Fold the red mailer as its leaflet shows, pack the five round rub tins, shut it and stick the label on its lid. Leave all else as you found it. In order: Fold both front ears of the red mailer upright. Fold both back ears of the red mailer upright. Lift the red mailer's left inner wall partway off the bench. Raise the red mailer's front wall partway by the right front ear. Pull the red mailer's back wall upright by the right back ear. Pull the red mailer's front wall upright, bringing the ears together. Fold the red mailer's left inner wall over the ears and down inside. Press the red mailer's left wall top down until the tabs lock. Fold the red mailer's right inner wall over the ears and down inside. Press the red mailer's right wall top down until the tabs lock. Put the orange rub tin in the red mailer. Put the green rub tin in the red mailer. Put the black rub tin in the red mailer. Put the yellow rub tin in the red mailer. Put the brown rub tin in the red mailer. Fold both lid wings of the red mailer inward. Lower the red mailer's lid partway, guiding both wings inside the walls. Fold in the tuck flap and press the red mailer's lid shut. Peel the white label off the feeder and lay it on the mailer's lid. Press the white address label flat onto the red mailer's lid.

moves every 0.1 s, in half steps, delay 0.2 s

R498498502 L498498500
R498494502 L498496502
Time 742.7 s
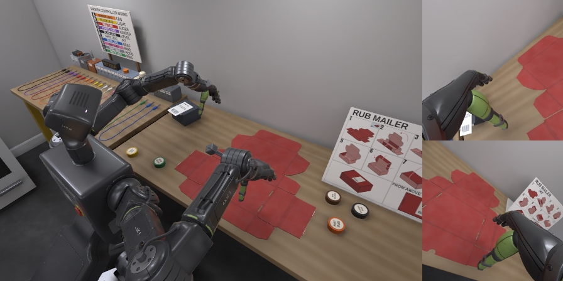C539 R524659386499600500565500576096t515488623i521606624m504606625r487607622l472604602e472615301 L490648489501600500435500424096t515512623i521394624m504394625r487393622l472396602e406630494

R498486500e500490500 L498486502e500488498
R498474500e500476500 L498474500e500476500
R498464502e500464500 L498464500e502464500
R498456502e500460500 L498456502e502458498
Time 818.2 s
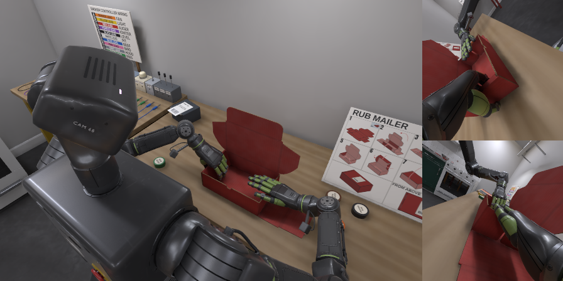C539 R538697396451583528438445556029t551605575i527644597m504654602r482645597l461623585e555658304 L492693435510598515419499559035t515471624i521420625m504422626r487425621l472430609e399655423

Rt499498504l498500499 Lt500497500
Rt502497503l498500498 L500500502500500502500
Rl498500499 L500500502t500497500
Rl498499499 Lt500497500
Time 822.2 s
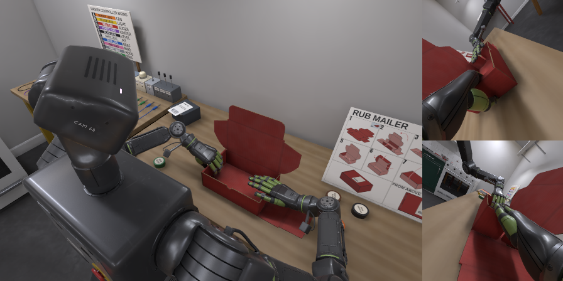C539 R538697396450582527439445556028t551605574i527644597m504654602r482645597l460622586e555658304 L490693436529596500422523558006t515456623i521436624m504436623r488435621l473430609e393658420

Rt500496505
Rt500497506l499500501 L502498500500500500500
Rt499497506 L505500497506500509500
L507500495513500517500m500503499
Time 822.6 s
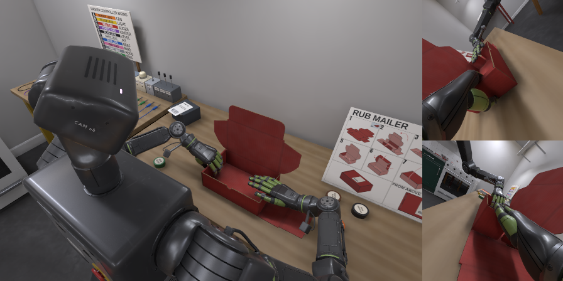C539 R539697396450583527439445556029t550605574i527644597m504654602r482645597l461622586e555658304 L490693436528596501422523558006t515456623i521436624m504435623r488435621l473430609e393658420

Rt499497505l499499501 L509504494516500521500t502477489i499506498m500505498
Rt500496505 L510506492514498521500l500502500
L507504493508498512500
Rl499498502
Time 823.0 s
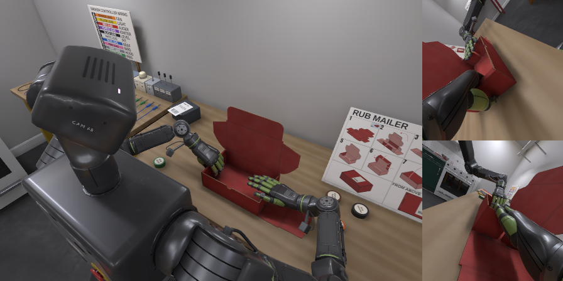C539 R538697396451583527438445556028t551606574i527644597m504654602r482645597l460624585e555658304 L490693436517598510420508560005t515455623i521436624m504435623r488435621l473433609e396655423

L505506497l500501500
Rt500497506l499497503
L505504497498500500500l500501500
L505500497495500495500
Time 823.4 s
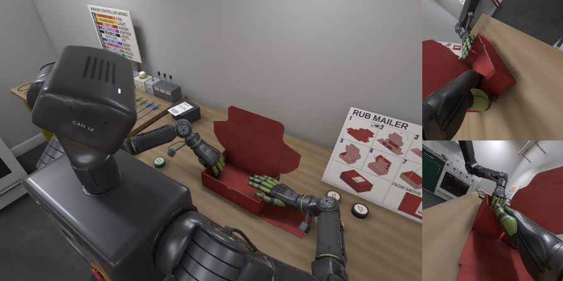C539 R538697396450583527438445556028t550605574i527644597m504654602r482645597l460623585e555658304 L490693436512598513419502559005t515455623i520436624m504436623r488435621l473434609e397655423

L502498498492500490500
Rt499496505 L502498498490500488500
Rt499496505 L502500498488500486500i500505499
Rl500499501 L502500498488500486500
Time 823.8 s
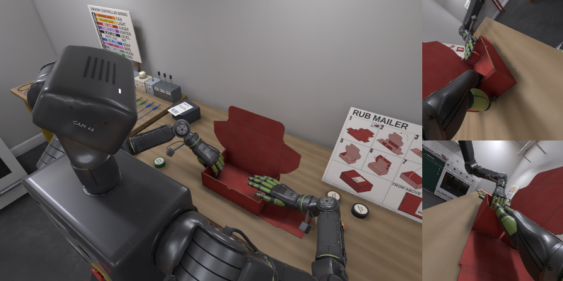C539 R538697396450583527438445556028t551605574i527644597m504654602r482645597l460622586e555658304 L490693436517598509420508559005t515455623i520436624m504436623r488435621l473434609e396655423

Rt499497506 L500500500488500486500
L500498500488500486500l500503499
Rt498498506 L500498500492498488500
Ll500503500
